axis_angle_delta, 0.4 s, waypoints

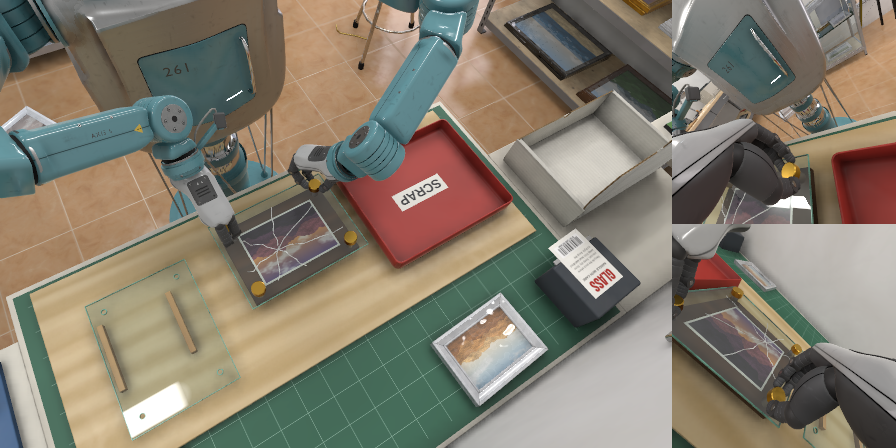R 399 -93 66, -1 0 -100, 100 1 -1, 17, tips 16 31 124, 24 63 125, 6 62 125. L 398 99 65, 0 1 -100, 85 53 0, 17, tips 15 -31 124, 24 -63 125, 6 -63 125. Base. Camera 770 -130 768, -35 28 -89, 51 86 6

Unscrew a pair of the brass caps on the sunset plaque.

right position: 0.0 0.0 0.1; rotation: 0.00 0.00 1.00 45.1; gripper: 0.2; thumb: 0.0 1.3 -0.4; index: -0.1 -0.6 -0.2; middle: 0.0 -0.8 -0.3
left position: 0.0 -0.2 0.2; rotation: 0.00 -0.01 1.00 47.4; gripper: 0.2; thumb: 0.2 -1.3 -0.4; index: -0.1 0.7 -0.2; middle: 0.0 0.7 -0.3
base: 0.0 0.0 0.0
